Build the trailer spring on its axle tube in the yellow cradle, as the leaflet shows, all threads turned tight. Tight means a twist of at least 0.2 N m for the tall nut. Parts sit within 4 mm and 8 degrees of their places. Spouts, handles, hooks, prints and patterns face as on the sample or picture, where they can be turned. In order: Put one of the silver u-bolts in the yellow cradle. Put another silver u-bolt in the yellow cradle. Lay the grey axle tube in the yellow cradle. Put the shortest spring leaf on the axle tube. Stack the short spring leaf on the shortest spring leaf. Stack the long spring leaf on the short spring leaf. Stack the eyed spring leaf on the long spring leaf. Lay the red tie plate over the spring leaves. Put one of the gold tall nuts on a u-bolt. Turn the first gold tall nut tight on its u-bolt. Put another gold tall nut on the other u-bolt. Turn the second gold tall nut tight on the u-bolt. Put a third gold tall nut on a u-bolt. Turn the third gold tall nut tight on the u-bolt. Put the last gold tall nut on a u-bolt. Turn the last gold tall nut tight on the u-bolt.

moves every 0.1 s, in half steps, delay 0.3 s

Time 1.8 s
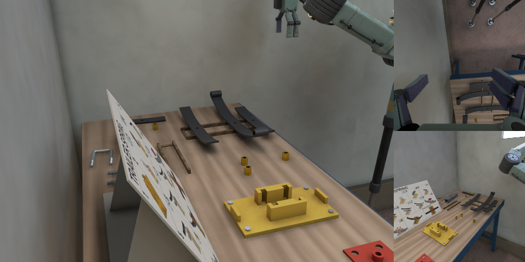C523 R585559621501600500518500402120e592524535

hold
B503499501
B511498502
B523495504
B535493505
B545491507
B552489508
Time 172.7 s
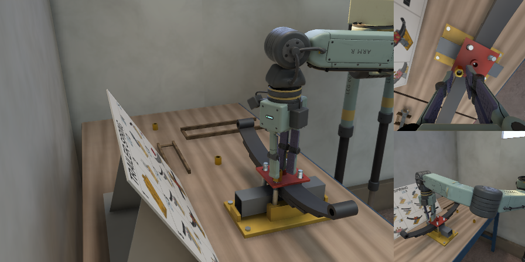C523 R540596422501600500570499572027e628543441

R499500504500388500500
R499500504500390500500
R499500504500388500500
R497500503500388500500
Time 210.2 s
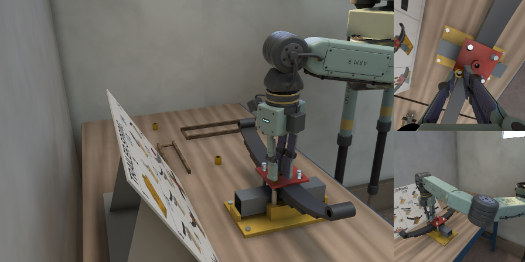C523 R539597421500600500580500559018e626553441

hold
hold
hold
R500484500500504500500
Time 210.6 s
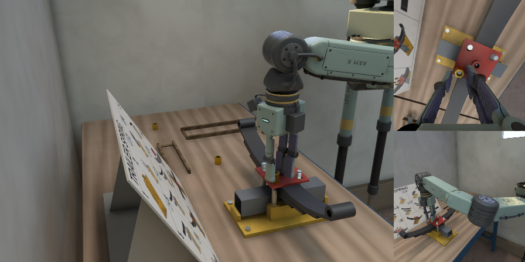C523 R539597421500600500581500559030e626553441

R498472506
R485470531
R469480560
R453492588500494500500
R446502603500488500504
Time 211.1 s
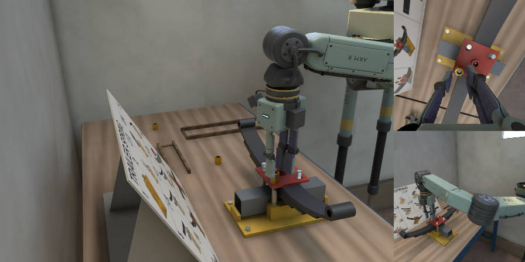C523 R539594422500600500582500557030e625552442

R443506611500486500500
R440508614502484501500
R441508609502482501500
R441510609502482501500
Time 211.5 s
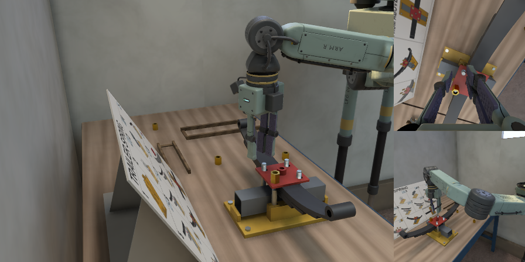C523 R530592439500600500580500561031e619549443

R443510611502484501500
R443510611500484500500
R442512608500482500500
R441512609502482501500
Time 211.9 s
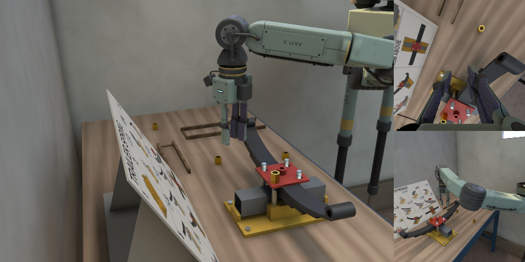C523 R517594463500600500571501570034e605547447

R444512606502484501500
R444512609502484501500
R443514611502482501500
R441516609502482501500
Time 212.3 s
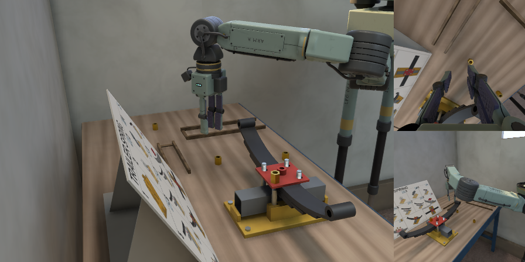C523 R504596487500600499561500579034e588545455

R441516609502482501500
R442516608500484503500
R444518606499484502500
R441518609500482500500
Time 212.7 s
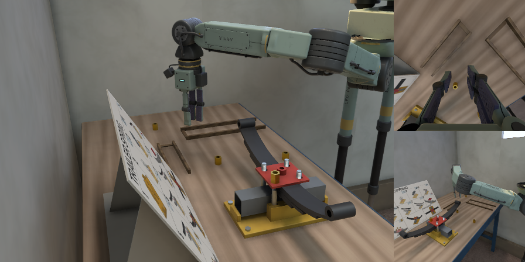C523 R493599508500600500552500586034e571545467

R441520609502482501500
R444524606500484503500
R447524599500484503500
R452522590500486503500
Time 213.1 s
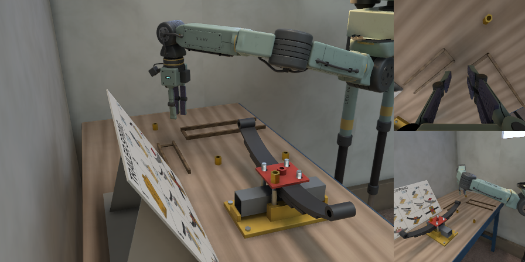C523 R479603535501600500539500592034e555548486

R463520568500490503500
R472516547500492503500
R482510524
R491506511
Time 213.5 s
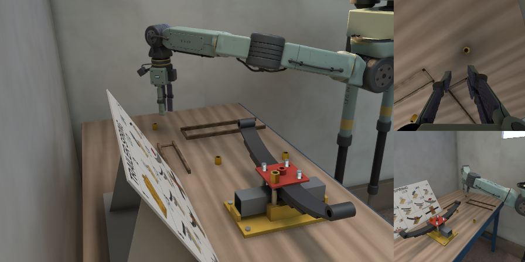C523 R468608557501600500527500596034e544553509

hold
R499500502
hold
hold
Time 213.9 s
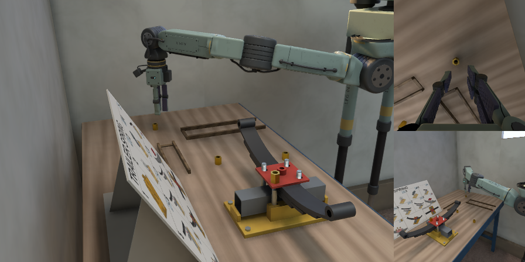C523 R464611564500600500524500597034e542555518

R494506495500498500500
R488516490501496498500
R485532490501494498500
R484542492500494500500
R490542497
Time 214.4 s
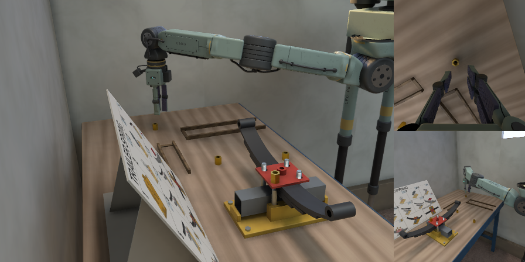C523 R464611564499600500523500597034e542556518

R496534499
R500522500
R501510498
hold
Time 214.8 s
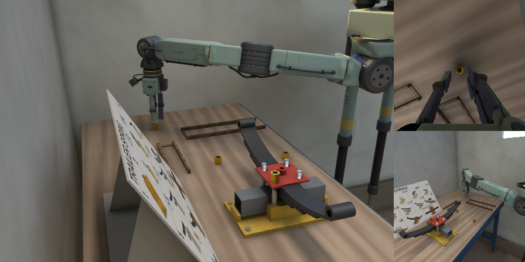C523 R461619562500600500520500598034e541560520

R500502500
hold
hold
R500500500500500500474
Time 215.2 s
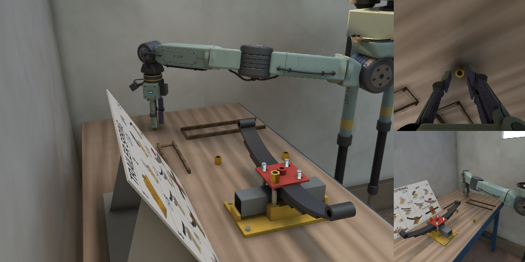C523 R461622562500600500520500598034e541562520

hold
hold
hold
hold
hold
